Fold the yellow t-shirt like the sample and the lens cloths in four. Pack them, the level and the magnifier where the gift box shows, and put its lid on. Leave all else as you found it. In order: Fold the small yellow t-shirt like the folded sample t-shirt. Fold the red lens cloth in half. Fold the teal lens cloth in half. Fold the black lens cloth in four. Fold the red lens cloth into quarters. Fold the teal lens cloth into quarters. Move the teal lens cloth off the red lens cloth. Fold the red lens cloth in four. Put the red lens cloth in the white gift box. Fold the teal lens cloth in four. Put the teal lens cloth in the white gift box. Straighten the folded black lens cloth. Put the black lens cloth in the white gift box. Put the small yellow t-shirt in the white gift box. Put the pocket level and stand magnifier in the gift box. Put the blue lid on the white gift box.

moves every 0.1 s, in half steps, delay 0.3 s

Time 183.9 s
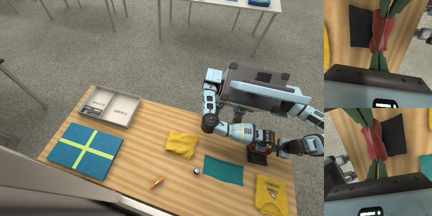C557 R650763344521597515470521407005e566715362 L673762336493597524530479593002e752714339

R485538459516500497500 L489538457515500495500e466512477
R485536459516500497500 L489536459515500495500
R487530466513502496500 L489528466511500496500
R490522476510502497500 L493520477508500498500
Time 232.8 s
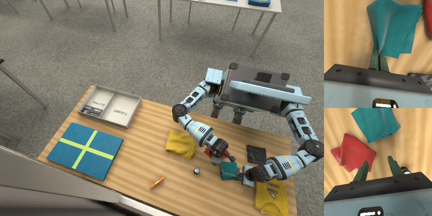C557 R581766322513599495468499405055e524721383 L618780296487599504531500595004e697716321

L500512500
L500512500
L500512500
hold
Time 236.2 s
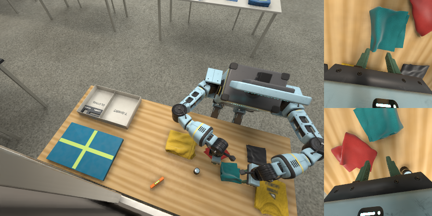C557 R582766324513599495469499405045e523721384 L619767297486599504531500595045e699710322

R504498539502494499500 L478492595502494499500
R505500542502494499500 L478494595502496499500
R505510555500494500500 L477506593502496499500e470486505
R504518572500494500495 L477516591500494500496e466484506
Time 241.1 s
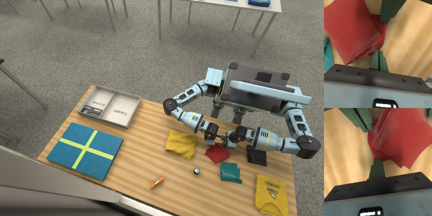C557 R584784357519598497484500401000e509732402 L605782353480598503516501599002e684709324

R500490500500500500514
R500476500500500500531
R500466500
R500466500
R500480500
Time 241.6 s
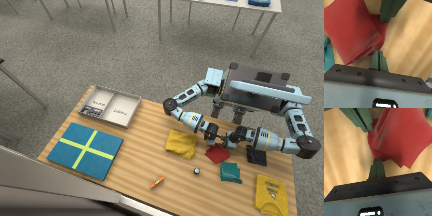C557 R584783357519598497484500401006e509732402 L605782353480598503516501599002e685709324

hold
hold
R501508496500500500497
R503518495500500500504
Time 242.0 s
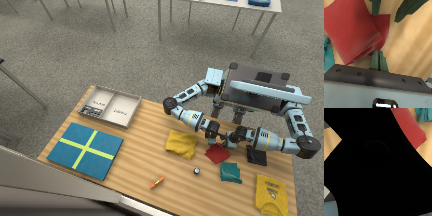C557 R584777357519598497483500401031e509729402 L605782353480598503516501599002e685709324

R503522495
R502520493e501502497
R501512496
R499504498
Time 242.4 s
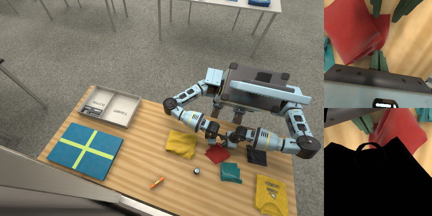C557 R584779356519598497484500401025e510731401 L605782353480598503516501599002e685709324

hold
hold
R499506498
R499512496
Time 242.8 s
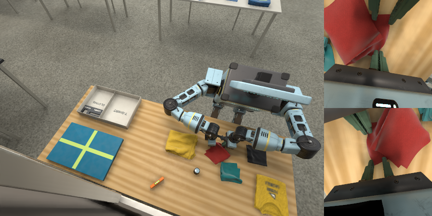C557 R584781355519598497484500401025e510730401 L605782353480598503516501599002e685709324

R499514496
R499514496
hold
R499504498
hold
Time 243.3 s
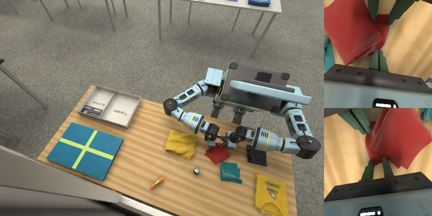C557 R584784355519598497484500401025e510732401 L605782353480598503516501599002e685709324

hold
hold
R499504498500500500493
hold
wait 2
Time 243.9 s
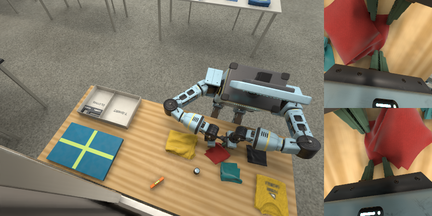C557 R584784355519598497484500401025e510732401 L605782353480598502516501599002e685709324

R500504500500500500496
hold
R499504498500500500495
hold
hold
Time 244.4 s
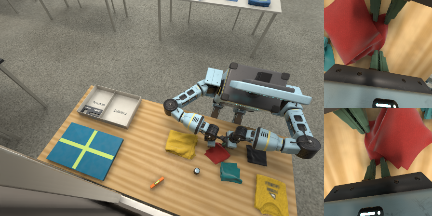C557 R584784355519598497484500401014e510732401 L605782353480598502516501599002e685709324

R500504500500502500497
hold
R500504500500500500504
R500504500500500500495
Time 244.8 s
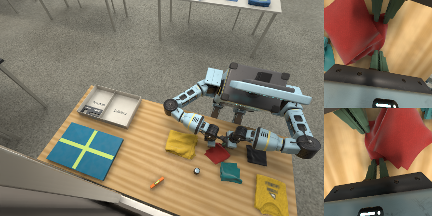C557 R584784355519598497484500401004e510732401 L605782353480598502516501599002e685709324

hold
hold
hold
hold
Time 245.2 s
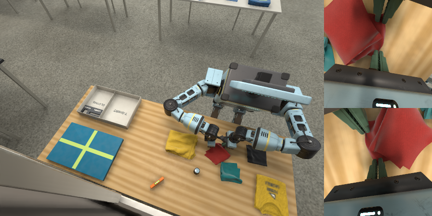C557 R584784355519598497483500401000e510732401 L605782353480598503516501599002e685709324

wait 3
R500494500500500500514
R498480501500500500528
R490462501
R481456506
R485470505
hold
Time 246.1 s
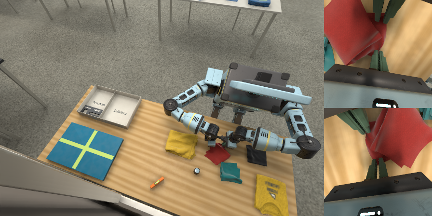C557 R584782355519598497483500401014e510731401 L605782353480598503516501599002e685709324

hold
hold
R493494498499500498504 L499492496501502497500
R487488498499502498500 L498480494501502496500
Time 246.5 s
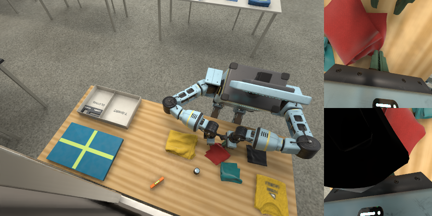C557 R581776356519598497483500401028e508728403 L605782353480598503516501599002e685709324

R478482497499506498500 L497464490499502496500
R472478496499506496503 L496454489498504494500
R469474495499506496500 L496448487500506494500e496470508
R469474495499508496503 L494448487500504494500e495466510
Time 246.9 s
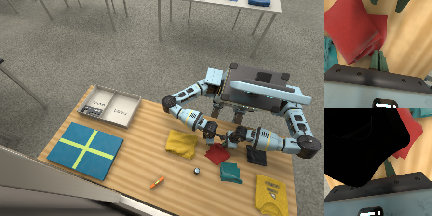C557 R579774355520598496482500402032e508728404 L604779352482598503517500599002e684708324

R469474495499508496500e489488525 L494448487500504494500
R470476497498506494500e490488526 L496450487498504494500
R473474494496506495500e490488526 L495448483499504496500
R475476495498506494503 L495452483499504496500
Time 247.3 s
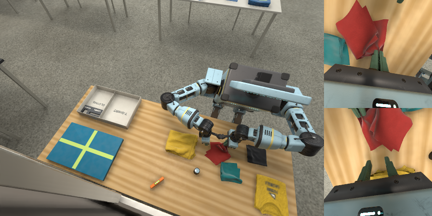C557 R572769354522597494476500403038e505726410 L603768349487599503520500598002e684701326

R479474494498504492500 L491450480495506497500
R484476495498502492500 L493452477493506498500
R486476494497502490500 L493452477495504497500
R486474494499502490500 L493452477495504497500
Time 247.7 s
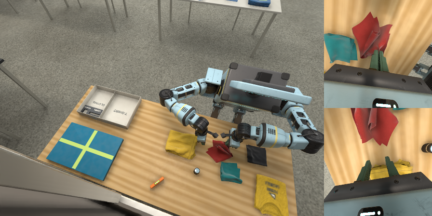C557 R566763353526596492472499404041e503723415 L602757346490599502523500597002e683696327

R486476494499502490500 L493454477493504498500
R486476494497502490503 L492452475493504498500
R486476494497502490500 L493452477494506500500
R486474496497502490500 L493450477494506500500e494474514
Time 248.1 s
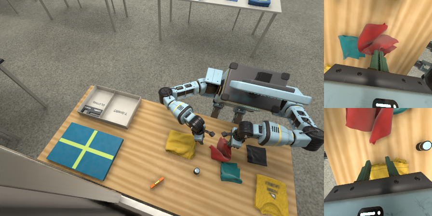C557 R563757352533594490471500404041e502723419 L600746341492600498527504596002e682692329

R488476495498500492500 L496450480493504498500
R491476497498500494500 L498450486493502498500
R492476496498500494500 L501448489493500498500
R494478495498500494504 L504446492493498498500
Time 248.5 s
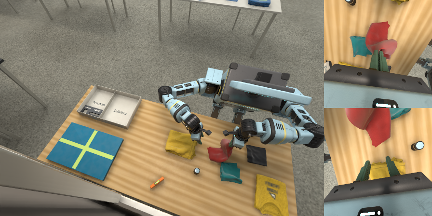C557 R560752351540591487469500405044e501722422 L599735336492599494530508595002e680687332

R494478495498500494500 L505446494493500498500
R494478495498500494500 L504446492493500498500e498470520
R494478495499500496500 L502448493494500500500e498470520
R495478497499500496500 L502448493494500500500e497474518
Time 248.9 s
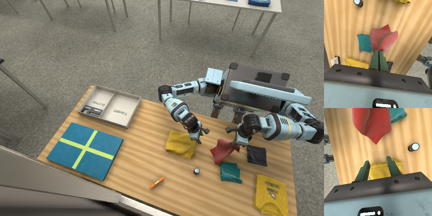C557 R558746350544589486469500405048e500722423 L599722334494599488531513594002e679681336

R497482497499500496500 L503458495496500499500
R497490497499500496505 L503470495497500499500
R499496498 L501486497
R500498500 L500496500
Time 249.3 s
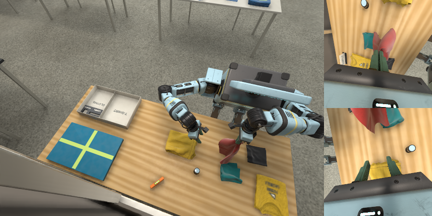C557 R557742349546587485469500405048e500721423 L600712333494599484531517594002e679676339

R500498500500500500497 L500500500
R500500500
hold
hold
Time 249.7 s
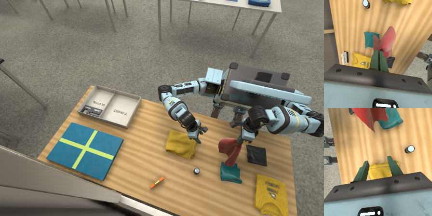C557 R557741349548587485469500405052e500720423 L600709332494598484531517594002e678675340

hold
hold
hold
hold
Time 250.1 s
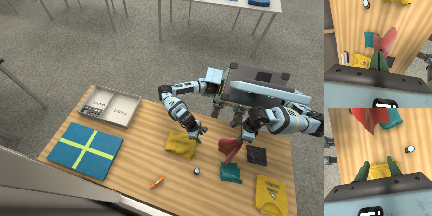C557 R557741349548587485469500405050e500720423 L600709332494598484531517594002e678675340

hold
hold
hold
hold
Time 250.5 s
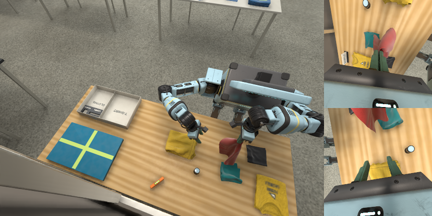C557 R557741349548587485469500405050e500720423 L600709332494598484531517594002e678675340

hold
hold
hold
hold
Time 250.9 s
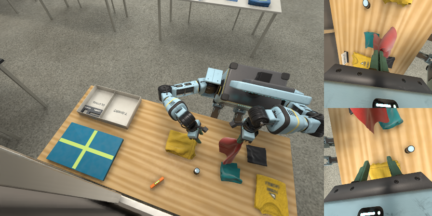C557 R557741349548587485469500405050e500720423 L600709332494598484531517594002e678675340

hold
hold
hold
hold
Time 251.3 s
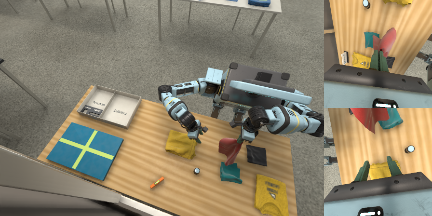C557 R557741349548587485469500405050e500720423 L600709332494598484531517594002e678675340

hold
hold
hold
hold
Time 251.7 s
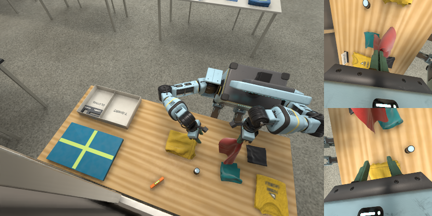C557 R557741349548587485469500405050e500720423 L600709332494598484531517594002e678675340

hold
hold
hold
hold
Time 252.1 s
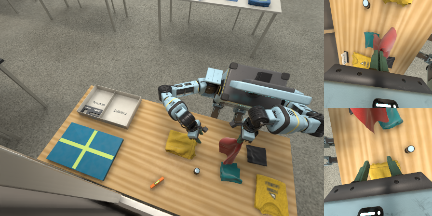C557 R557741349548587485469500405050e500720423 L600709332494598484531517594002e678675340

hold
hold
hold
hold
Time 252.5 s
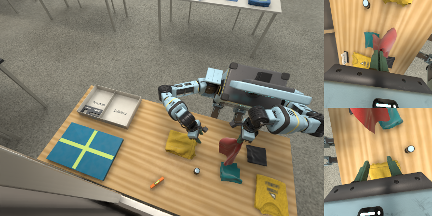C557 R557741349548587485469500405050e500720423 L600709332494598484531517594002e678675340

hold
hold
hold
hold
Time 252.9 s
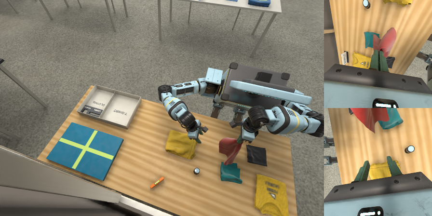C557 R557741349548587485469500405050e500720423 L600709332494598484531517594002e678675340

hold
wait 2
R500502500501500502503 L497508509
R501506502501500504500 L493516519504500499500
R501508502502500506495 L487526525506500498500
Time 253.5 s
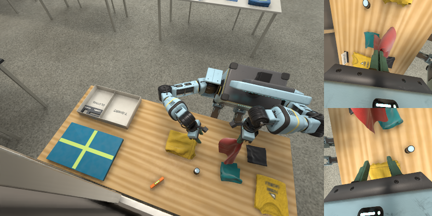C557 R557741349548587485469500405050e500720423 L600709332494598484531517594002e678675340

R501510502502500508493 L482534529506500498500
R503512503503500510500 L476538531506500498500
R503512503503500510500 L473540527506500498500e472510505
R501512502503502510500e502494493 L481540527504500499500
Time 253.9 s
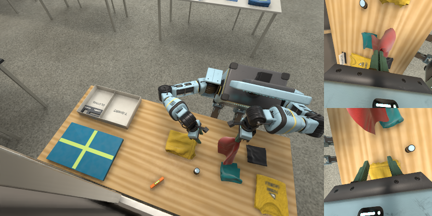C557 R557742349545588485469500405047e501720423 L599713336495599486531515594002e677676340

R501510502503502510500e502492493 L493540530504500499500
R503510503502500508500e503492495 L504542532
R503510503502500508496e503498491 L506542532
R503512501503500510500e503496491 L506542532
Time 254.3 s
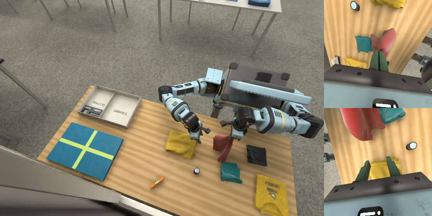C557 R557745349538592487468500405046e501719421 L594723343497599490531511595002e671679340

R501512502505500509500e503500489 L508544533502500499500
R501510502502500508500e505494490 L512538536
R503514503503500510497e503498491 L516540537
R503508503503500510500e503494491 L516534537
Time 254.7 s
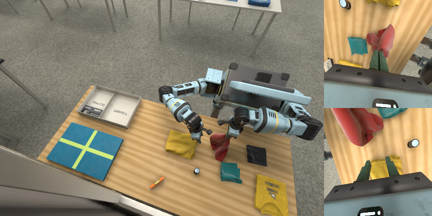C557 R558747350533594489469500405042e502719419 L595731349497600490531510595002e672681339

R501512504503500510500e505500488 L516540537502502499500
R501510502502500508500 L515534535
R503510501502500508500 L515534535
R503510501502500508500 L514528529
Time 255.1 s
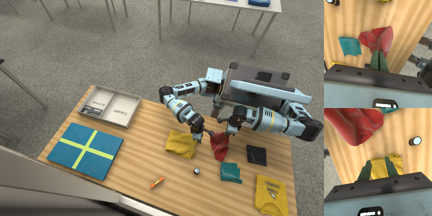C557 R558750351526596492469500405039e502718417 L598740357497600491531510595002e673682337

R503506501502500506503 L511520522
L506510511
R498502501500500500495 L501502504
hold
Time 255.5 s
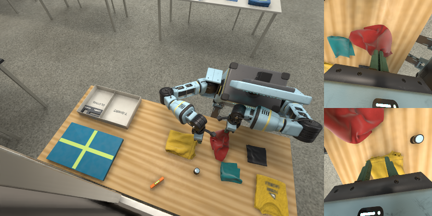C557 R559752351520598493468500405040e503718415 L601747365497600491531509594002e672683337

R500500500
hold
hold
hold
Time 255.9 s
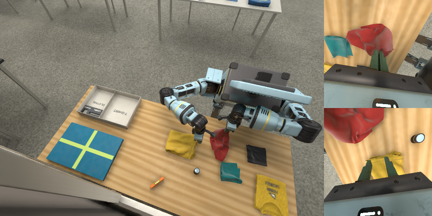C557 R559752351520598494468500405037e503718415 L602748366497600491531509595002e672684337

hold
hold
hold
hold
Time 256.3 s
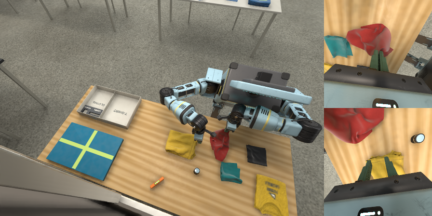C557 R559752351520598494468500405037e503718415 L602748366497600491531509595002e672684337

hold
hold
hold
hold
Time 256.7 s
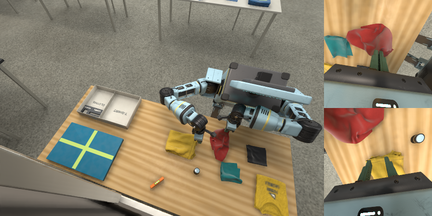C557 R559752351520598494468500405037e503718415 L602748366497600491531509595002e672684337

hold
hold
R504500499499500496504 L499488490
R508500498497500490503 L498472480498500501500
R511500494495500485500 L499454469496498501500
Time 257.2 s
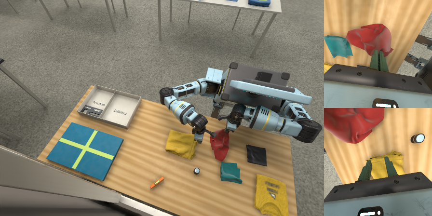C557 R559752351520598494468500405037e503718415 L602748366497600491531509595002e672684337

R515498493494500481500 L498440461494500502500e517504493
R517498493493500479500 L499436456496500501500
R517500493493500479503 L498436454496500501500
R515498493493500479500 L501436456495500504500
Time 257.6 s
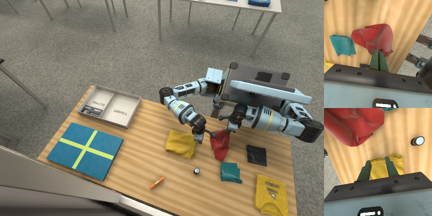C557 R560752350526596491469500405040e503719416 L602742362497599490531510595002e674682337

R515498493493500479500 L503436457
R515498493491500480500 L505438456497500505500
R515498493491500480503 L504438455499500509500e525482505
R517498493493500479500 L507438456499502509500
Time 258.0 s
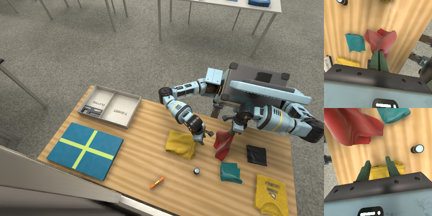C557 R564752349541590487469501405043e501723419 L601728352495599487531514594002e678681336

R517498493493500479500e495506518 L508436458499502509500
R515498493493500479500e495506518 L507434462499502509500
R515498493493500479503 L509432468498500507500
R515498493493500479500 L509430474498500507500
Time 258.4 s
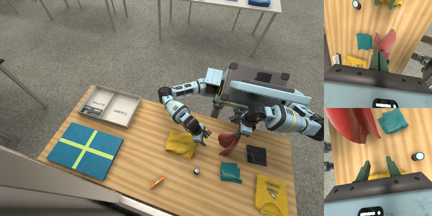C557 R567751347554582482469500405046e501726422 L603714342490599486531516594002e683678337

R513496494494502481500 L508428481498502507500
R511498496495502485500 L508442485497502505500
R510498497496500489500 L506460487497500505500e496500501
L504480492e495504497
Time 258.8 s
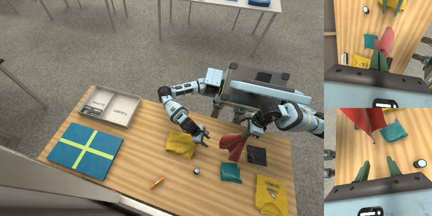C557 R571751346567571478469500405049e500728425 L604699335483598486531519593002e685674339

R501500497499500498500 Le497502499
R500500500
hold
hold
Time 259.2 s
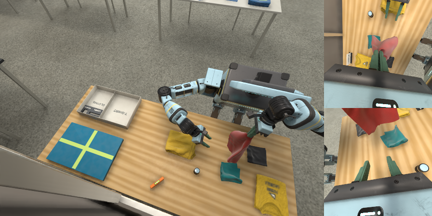C557 R573751345572565476468500405049e500730427 L606689333480597485530521593002e685673340

L500500500
hold
hold
hold
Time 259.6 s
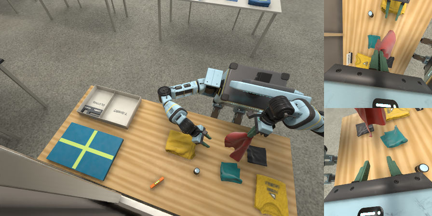C557 R573751345572565476468500405049e500730427 L606690333480597485530521593002e685673340

hold
hold
hold
hold
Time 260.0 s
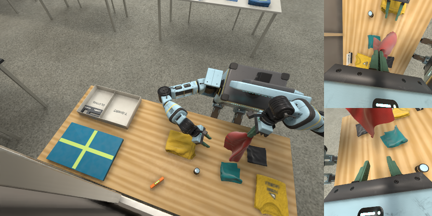C557 R573751345572565476468500405049e500730427 L606690333480597485530521593002e685673340

hold
hold
hold
hold
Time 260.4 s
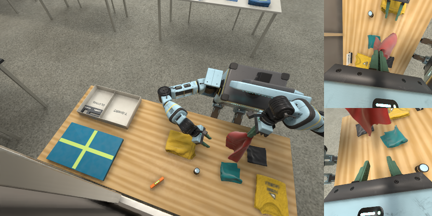C557 R573751345572565476468500405049e500730427 L606690333480597485530521593002e685673340

hold
hold
hold
hold
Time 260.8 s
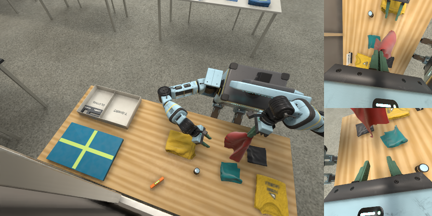C557 R573751345572565476468500405049e500730427 L606690333480597485530521593002e685673340

hold
hold
hold
hold
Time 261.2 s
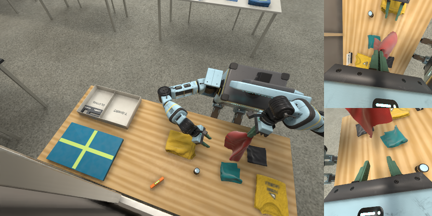C557 R573751345572565476468500405049e500730427 L606690333480597485530521593002e685673340

hold
hold
hold
hold
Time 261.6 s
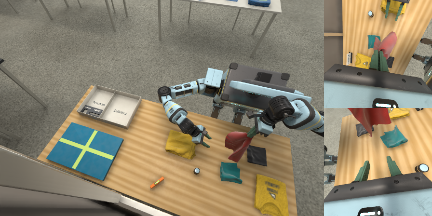C557 R573751345572565476468500405049e500730427 L606690333480597485530521593002e685673340

hold
hold
hold
hold
